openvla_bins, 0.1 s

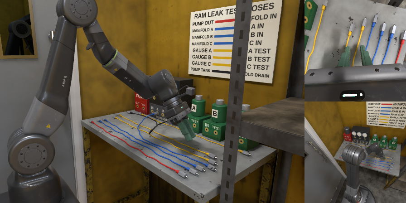R 138 125 812, 45 89 -6, -51 21 -83, 25. Base. Camera 376, 0 -97 -23

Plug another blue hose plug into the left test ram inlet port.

133 133 114 129 141 130 57 128 128 128
